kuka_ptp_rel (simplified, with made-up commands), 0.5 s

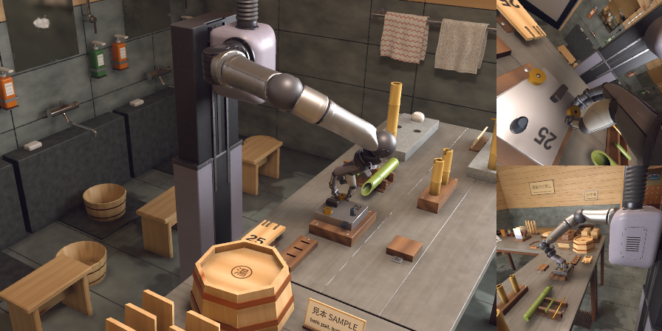R joints 94 25 54 73 130 87 38, 443 -115 70, 0 0 -100, -100 5 0, 17, tips 14 25 104, 19 53 105, 5 54 105, -8 36 47. Torso joints 822. Base. Camera 1026 -1450 874, -50 74 -44, 83 56 0

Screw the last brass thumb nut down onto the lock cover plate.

PTP_REL {A1 5.59, A2 19.58, A3 -5.02, A4 20.68, A5 6.88, A6 -38.51, A7 46.13}
GRIP(2.1)
